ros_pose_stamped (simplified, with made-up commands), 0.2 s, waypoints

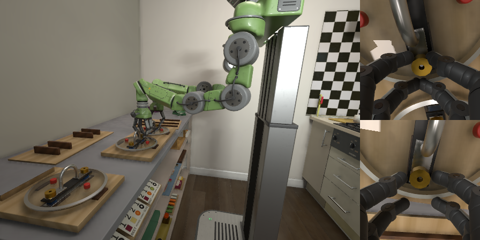R 549 -181 61, 1 0 -100, 98 22 1, 27, tips 18 -22 147, 18 22 147, -18 22 146, -18 -22 146. L 537 67 59, -1 0 -100, 97 -23 -1, 12, tips 19 13 145, 18 -15 145, -18 -4 146, -18 5 145. Base. Camera 161 905 344, 20 -96 -22, -98 -21 3
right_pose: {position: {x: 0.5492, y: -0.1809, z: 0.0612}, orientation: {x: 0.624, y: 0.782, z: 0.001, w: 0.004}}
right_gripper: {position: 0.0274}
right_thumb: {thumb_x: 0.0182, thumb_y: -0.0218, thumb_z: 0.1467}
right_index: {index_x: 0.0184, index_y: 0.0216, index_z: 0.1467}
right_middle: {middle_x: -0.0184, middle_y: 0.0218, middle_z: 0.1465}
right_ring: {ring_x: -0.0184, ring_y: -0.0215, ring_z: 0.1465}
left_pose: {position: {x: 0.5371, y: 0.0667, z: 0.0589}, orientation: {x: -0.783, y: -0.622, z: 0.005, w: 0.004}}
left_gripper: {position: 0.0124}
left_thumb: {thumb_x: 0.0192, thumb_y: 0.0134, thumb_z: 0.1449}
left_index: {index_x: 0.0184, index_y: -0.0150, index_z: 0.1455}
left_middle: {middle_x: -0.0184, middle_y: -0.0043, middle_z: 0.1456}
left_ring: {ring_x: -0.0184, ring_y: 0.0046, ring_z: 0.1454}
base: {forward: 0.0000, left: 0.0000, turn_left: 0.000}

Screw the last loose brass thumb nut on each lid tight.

right_pose: {position: {x: 0.5505, y: -0.1816, z: 0.0607}, orientation: {x: 0.596, y: 0.803, z: 0.001, w: 0.004}}
right_gripper: {position: 0.0176}
right_thumb: {thumb_x: 0.0182, thumb_y: -0.0171, thumb_z: 0.1467}
right_index: {index_x: 0.0184, index_y: 0.0168, index_z: 0.1467}
right_middle: {middle_x: -0.0184, middle_y: 0.0168, middle_z: 0.1465}
right_ring: {ring_x: -0.0184, ring_y: -0.0163, ring_z: 0.1465}
left_pose: {position: {x: 0.5368, y: 0.0633, z: 0.0591}, orientation: {x: -0.791, y: -0.612, z: 0.002, w: 0.001}}
left_gripper: {position: 0.0000}
left_thumb: {thumb_x: 0.0162, thumb_y: -0.0137, thumb_z: 0.1297}
left_index: {index_x: 0.0279, index_y: 0.0269, index_z: 0.1145}
left_middle: {middle_x: -0.0184, middle_y: 0.0367, middle_z: 0.1114}
left_ring: {ring_x: -0.0184, ring_y: -0.0372, ring_z: 0.1115}
